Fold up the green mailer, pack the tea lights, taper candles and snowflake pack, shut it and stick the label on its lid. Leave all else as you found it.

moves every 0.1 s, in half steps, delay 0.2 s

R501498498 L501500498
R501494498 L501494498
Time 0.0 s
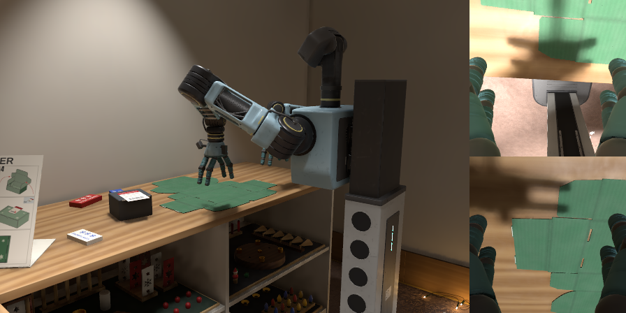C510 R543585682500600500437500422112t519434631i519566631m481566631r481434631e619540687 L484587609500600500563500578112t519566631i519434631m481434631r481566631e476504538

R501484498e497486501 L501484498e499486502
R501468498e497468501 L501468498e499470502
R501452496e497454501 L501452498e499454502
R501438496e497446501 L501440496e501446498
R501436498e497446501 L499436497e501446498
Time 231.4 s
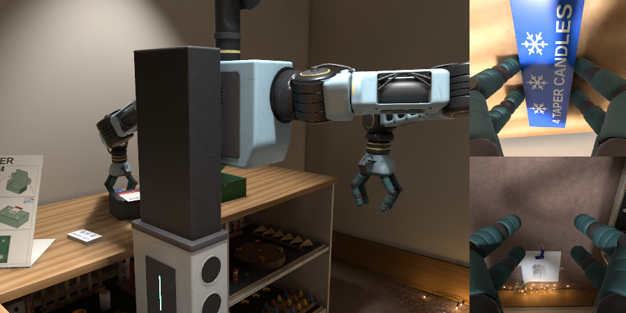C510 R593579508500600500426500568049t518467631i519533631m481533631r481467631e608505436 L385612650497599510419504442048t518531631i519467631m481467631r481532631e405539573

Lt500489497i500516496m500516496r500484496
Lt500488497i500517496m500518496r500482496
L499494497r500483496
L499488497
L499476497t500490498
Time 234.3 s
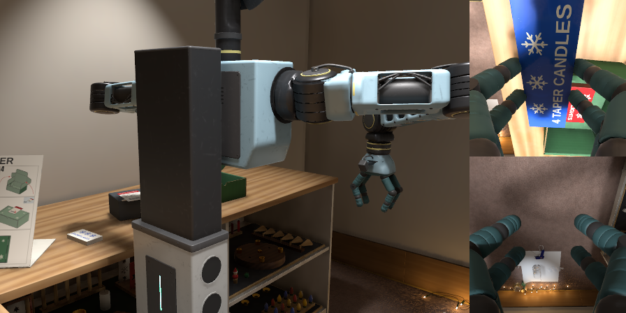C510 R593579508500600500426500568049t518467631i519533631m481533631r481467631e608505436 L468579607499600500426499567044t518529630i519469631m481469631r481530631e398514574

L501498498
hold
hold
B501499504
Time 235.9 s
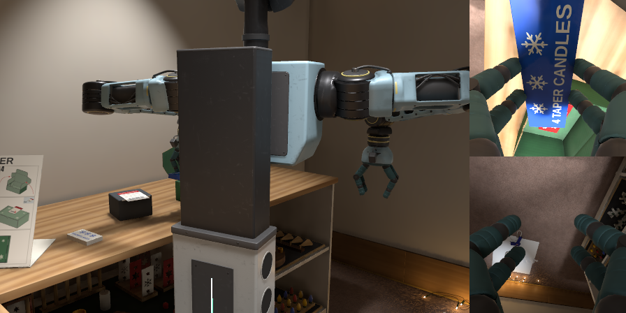C510 R604579542500600500410500544049t518467631i519533631m481533631r481467631e637505473 L458579602500600500410500543044t518529630i519469631m481469631r481530631e399513556

B531474577
B532474580
B533473581
B534472583
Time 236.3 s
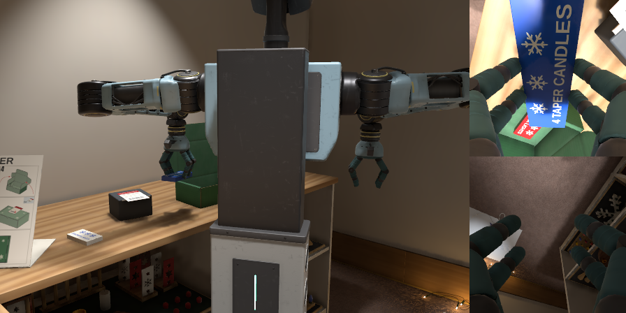C510 R605579569500600500403500523049t518467631i519533631m481533631r481467631e653505508 L450579595500600500402500522044t518529630i519469631m481469631r481530631e402513538

B534471584
B535472585
B535472584
B534472583
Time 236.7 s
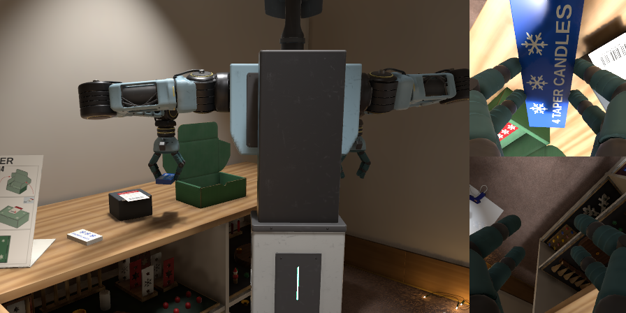C510 R600579599500600500400500498049t518467631i519533631m481533631r481467631e661505552 L443579585500600500400500497044t518529630i519469631m481469631r481530631e411513518

B533472582
B532473580
B532474578
B530475575
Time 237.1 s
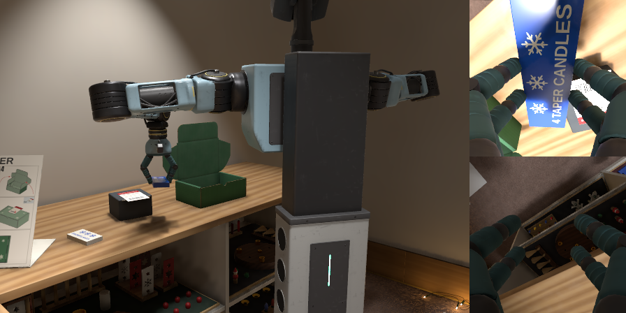C510 R589579624500600500403500476049t518467631i519533631m481533631r481467631e657505597 L438579576500600500403500475044t518529630i519469631m481469631r481530631e424513501

B529476571
B527477566
B525478562
B523480557
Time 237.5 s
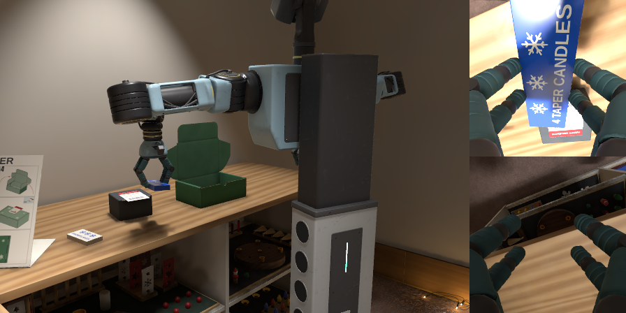C510 R569579649500600500412500452049t518467631i519533631m481533631r481467631e645505635 L436579564500600500412500452044t518529630i519469631m481469631r481530631e439513489

B521482552
B518484546
B515486540
B513489533
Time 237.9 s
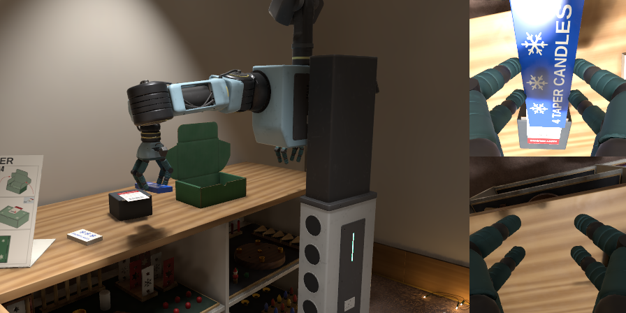C510 R554579662500600500422500438049t518467631i519533631m481533631r481467631e630505662 L437579556500600500422500438044t518529630i519469631m481469631r481530631e453514483

B511491527
B508493520
B505495513
hold
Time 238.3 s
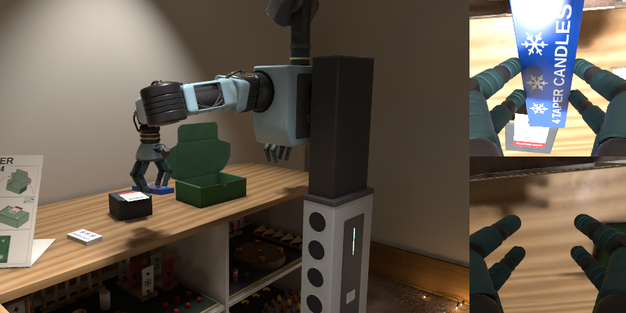C510 R544579668500600500428500431049t518467631i519533631m481533631r481467631e618505677 L437579552500600500428500430044t518529630i519469631m481469631r481530631e461514480

hold
hold
hold
hold
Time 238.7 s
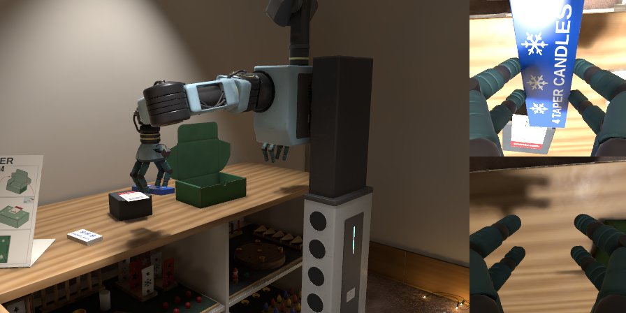C510 R542579669500600500429500430049t518467631i519533631m481533631r481467631e616505680 L438579551500600500429500429044t518529630i519469631m481469631r481530631e463514480

hold
hold
hold
L514500526502486501500
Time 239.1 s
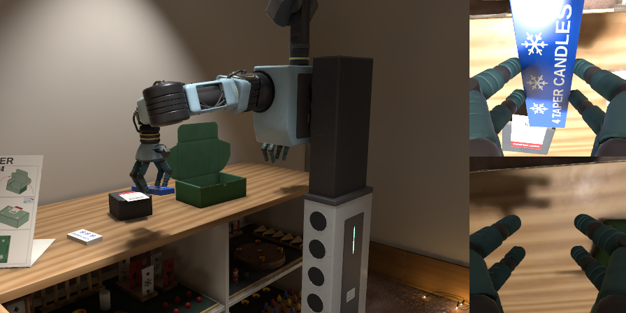C510 R542579669500600500429500430049t518467631i519533631m481533631r481467631e616505680 L437579551500600500429500429044t518529630i519469631m481469631r481530631e463513480

L526504555501472503500
L539506590501458503500
L547506610502448504500
L555506627502442504500
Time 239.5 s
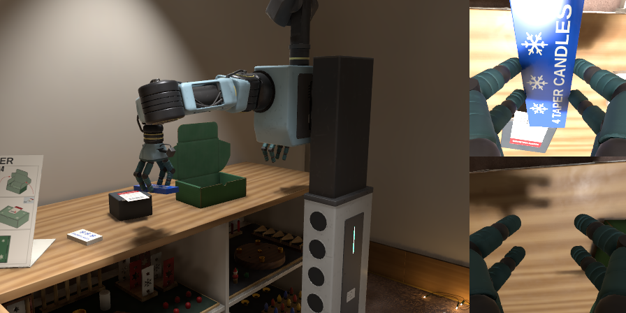C510 R542579669500600500429500430049t518467631i519533631m481533631r481467631e616505680 L440580557499600500437499423044t518529630i519469631m481469631r481530631e460513482

L559506632504438505500
L561504636504438505500e429472659
L562502639504436505500e446476668
L562502639504436505500e467480677
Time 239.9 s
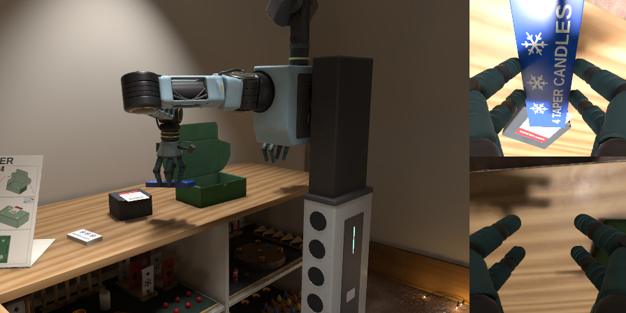C510 R542579669500600500429500430049t518467631i519533631m481533631r481467631e616505680 L448581579496600499467498405044t518529630i519469631m481469631r481530631e444508502

L562504639504438505500e486490673
L562504639505438503500e503500663
L562506639507438504500e521508660
L562510639507438504500e535514650
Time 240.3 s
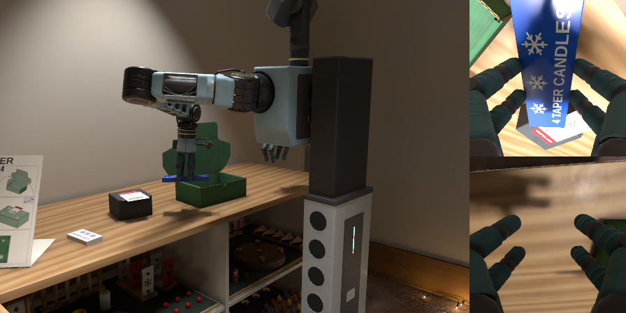C510 R542579669500600500429500430049t518467631i519533631m481533631r481467631e616505680 L458582603493600498505498400044t518529630i519469631m481469631r481530631e436504532

L563514637506438506500e552520650
L559516632506440506500
L556516626506442506500
L547518610505448503500
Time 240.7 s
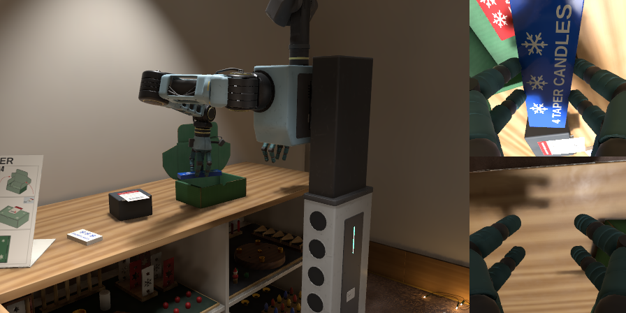C510 R542579669500600500429500430049t518467631i519533631m481533631r481467631e616505680 L469585628491600496542500409044t518529630i519469631m481469631r481530631e441506560

L540516589505458503500
L524510554504474501500
L511504524504488501500
hold
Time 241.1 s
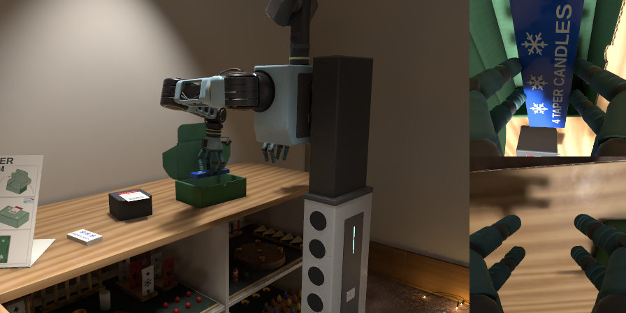C510 R542579669500600500429500430049t518467631i519533631m481533631r481467631e616505680 L477588647490599495567503425044t518529630i519469631m481469631r481530631e454511580

hold
hold
hold
hold
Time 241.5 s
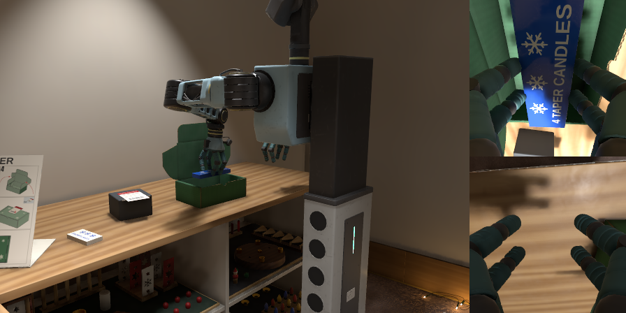C510 R542579669500600500429500430049t518467631i519533631m481533631r481467631e616505680 L477588648490599496569504428044t518529630i519469631m481469631r481530631e456513582

L498498496
hold
hold
hold
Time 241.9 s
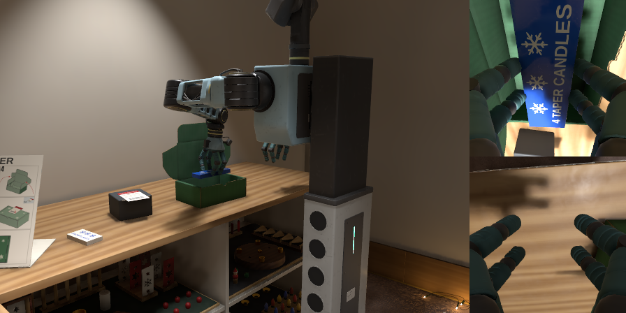C510 R542579669499600500429500430049t518467631i519533631m481533631r481467631e616505680 L477588649490599496569504428044t518529630i519469631m481469631r481530631e456512582

L499498497
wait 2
L499512497
L499526497
L498542496500498500500e509518508
L498550496
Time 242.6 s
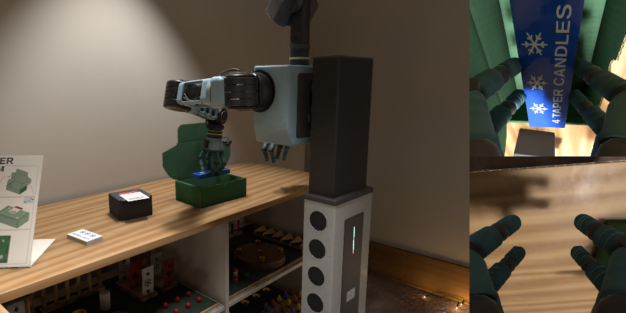C510 R542579669499600500429500430049t518467631i519533631m481533631r481467631e616505680 L477589648490599496569504428044t518529630i519469631m481469631r481530631e456513582

L498554496
L499554497
L501548498
L501542498
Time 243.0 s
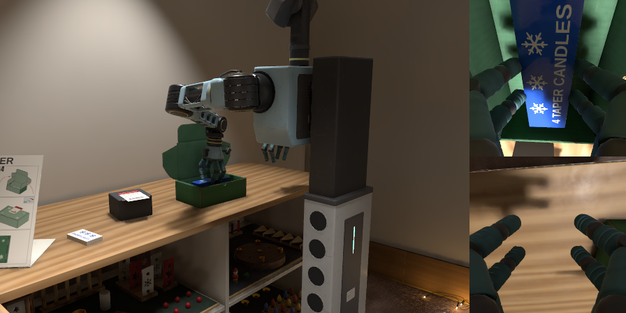C510 R542579669499600500429500430049t518467631i519533631m481533631r481467631e616505680 L476597648490599495570504428044t518529630i519469631m481469631r481530631e457516583

L499532497
L501522496
L501512496
hold
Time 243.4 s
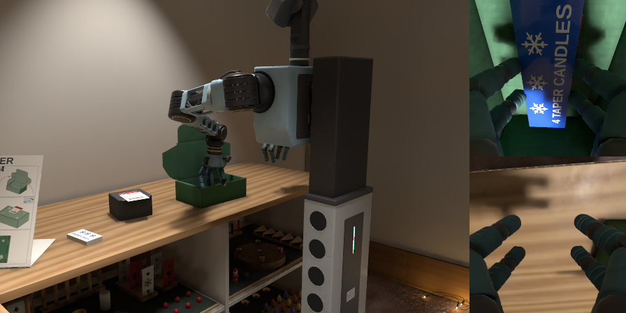C510 R542579669499600500429500430049t518467631i519533631m481533631r481467631e616505680 L476606648490599495570504428044t518529630i519469631m481469631r481530631e459521584

hold
hold
L499496497t500493499i500513498m500513498r500488498
L499490497t500498499i500504499m500504499r500496499
L499478497t500501500i500499500m500499500r500501500
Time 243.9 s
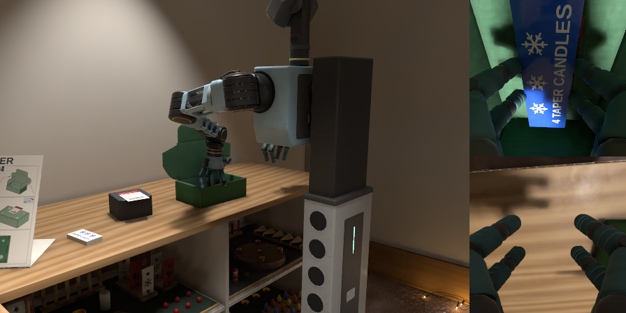C510 R542579669499600500429500430049t518467631i519533631m481533631r481467631e616505680 L477607648490599496569504428044t518529631i519469631m481469631r481530631e459522584

L501464498t500503500i500497500m500497500r500503500
L499446497t500505500i500495500m500495500r500505500e491468499
L499430494t500514500i500486500m500486500r500515500
L489422483500504500500t500512500i500489500m500489500r500512500
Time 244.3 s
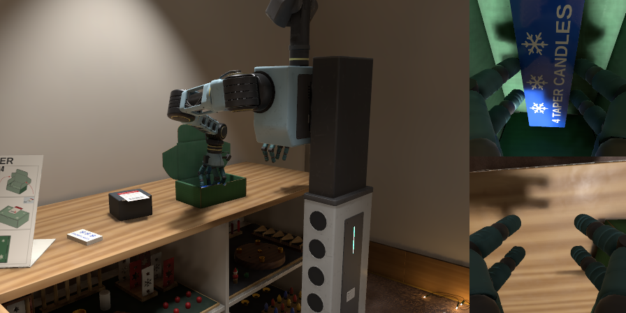C510 R542579669499600500429500430049t518467631i519533631m481533631r481467631e616505680 L477603648490599496569504428050t518532631i519466631m481467631r481532631e458521583

L482424466500508500500i500493500m500493500
L462440441498516499500t500502500
L449460418497522498500r500501500
L432480395495530497500e434474404
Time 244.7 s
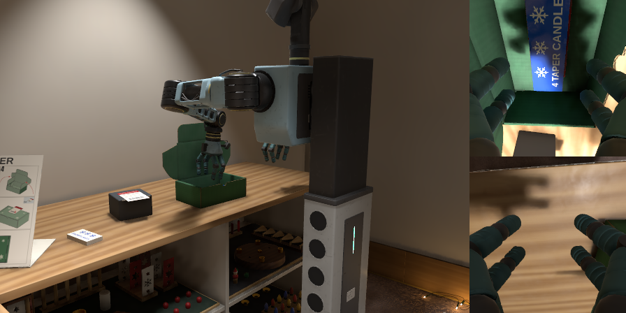C510 R542579669499600500429500430049t518467631i519533631m481533631r481467631e616505680 L475590645490599497567504426072t518544631i519456631m481456631r481544631e454513580

L422492382495536497500e438476387
L416500373495538497500e444482374
L414504369495540497500e453488364
L413506371495540497500e465492360
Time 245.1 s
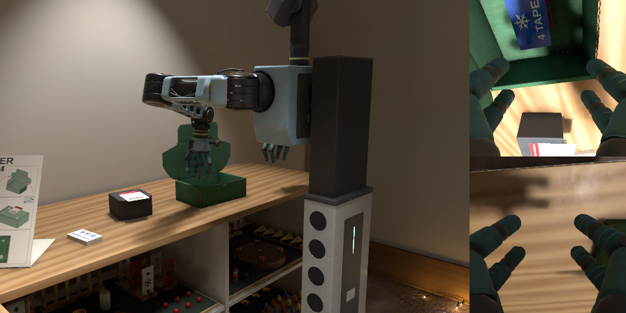C510 R542579669499600500429500430049t518467631i519533631m481533631r481467631e616505680 L463586628491600497552502415073t518544631i519456631m481456631r481544631e443508564

L413506371495540497500e480496360
Re496500502 L412506372495542497500e494498364
L411504374495542497500e505500369
L408504375495544497500
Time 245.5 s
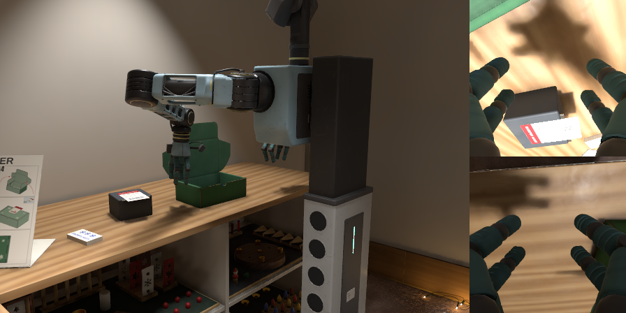C510 R542579669499600500429500430049t518467631i519533631m481533631r481467631e616505680 L450587608492600498533500406073t518544631i519456631m481456631r481544631e436506539

L409506373493544496500
L409506373495544497500
L408506375495544497500
L408506375494546498500
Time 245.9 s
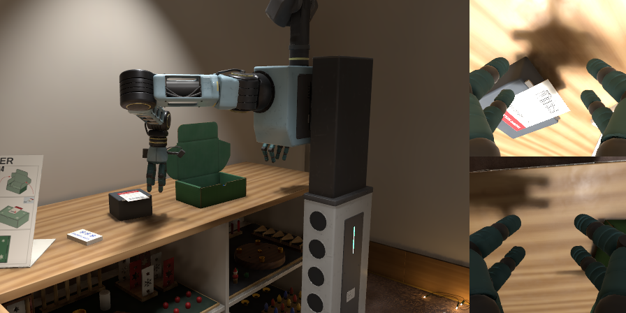C510 R542579669499600500429500430049t518467631i519533631m481533631r481467631e616505680 L432588584494600498504498400073t518544631i519456631m481456631r481544631e439507515

L408506375494546498500
L409506373494546498500
L409506373495546497500
L412506375495546497500
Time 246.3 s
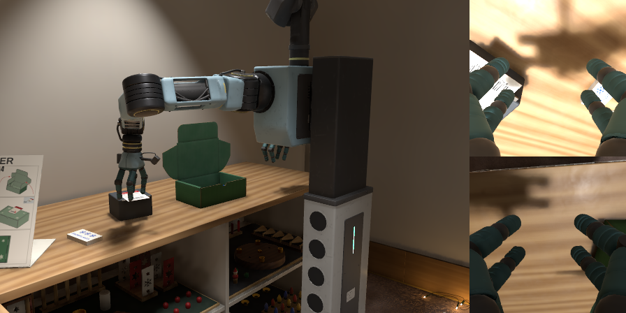C510 R542579669499600500429500430049t518467631i519533631m481533631r481467631e616505680 L418588565495600497480496402073t518544631i519456631m481456631r481544631e446509498

L417506383494544498500
L428506395496538499500
L441504415496532499500
L463502444497520501500
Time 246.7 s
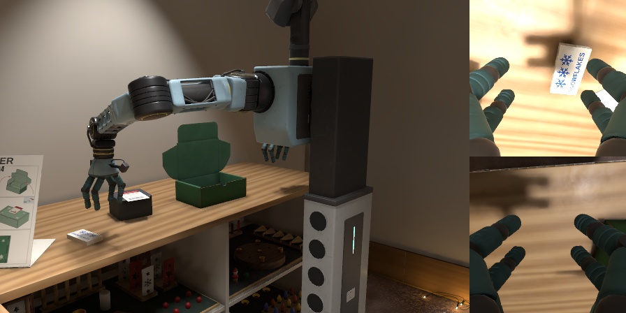C510 R542579669500600500429500430049t518467631i519533631m481533631r481467631e616505680 L401590541497600496451495413073t518544631i519456631m481456631r481544631e452511490

hold
hold
hold
hold
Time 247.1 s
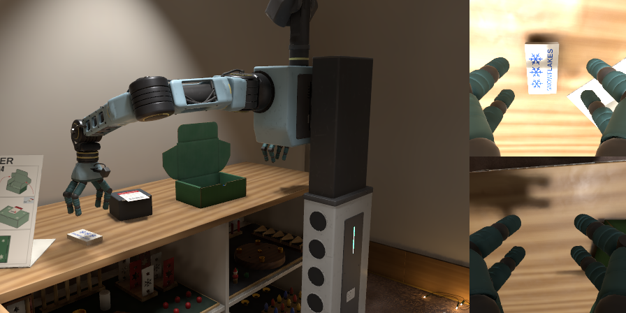C510 R542579669500600500429500430049t518467631i519533631m481533631r481467631e616505680 L395590532497600496442494419073t518544631i519456631m481456631r481544631e453511489

hold
hold
hold
L504498501
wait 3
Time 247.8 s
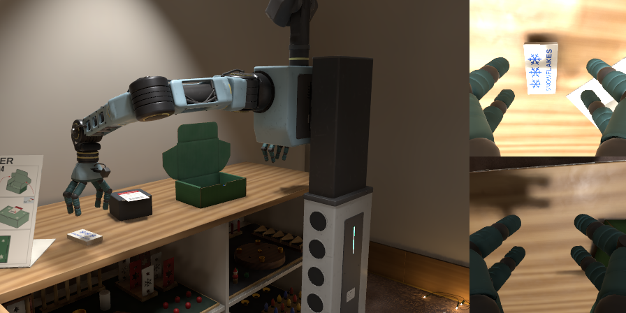C510 R542579669500600500429500430049t518467631i519533631m481533631r481467631e616505680 L395590532496600495442494419073t518544631i519456631m481456631r481544631e453511489

L493514507
L483530515
L476546522
L473552526e460498553
L476558525
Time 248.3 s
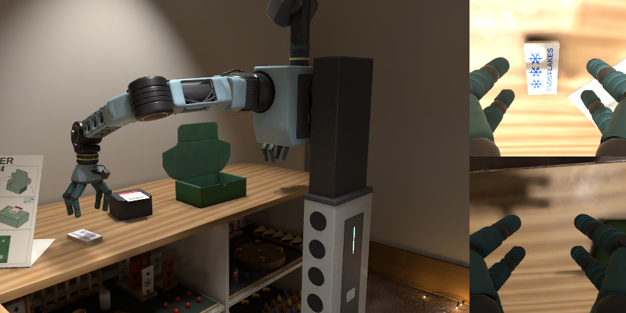C510 R542579669500600500429500430049t518467631i519533631m481533631r481467631e616505680 L394592533496600495442494419073t518544631i519456631m481456631r481544631e452511491

L480560520
L490558512
L496552507
L499544502
